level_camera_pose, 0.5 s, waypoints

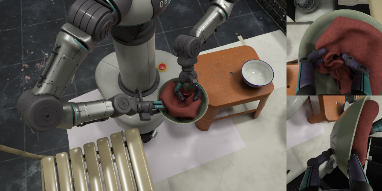R 26 792 369, 77 60 20, 58 -80 15, 0, tips 0 -6 95, 8 1 95, -8 3 95. L 109 772 399, 6 84 -54, -99 0 -11, 29, tips 0 21 95, 8 -21 96, -8 -18 96. Camera 1278, -4 88 47, 100 5 0
R507698342577560520558420515000t500500500i500500500m500500500 L527693350506584446401500489029t500500500i500500500m500500500

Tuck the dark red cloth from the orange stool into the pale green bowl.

R507698342578560520558420515000t500529475i500480485m500479483 L526672355506584445401500488054t500512500i500488500m500486500
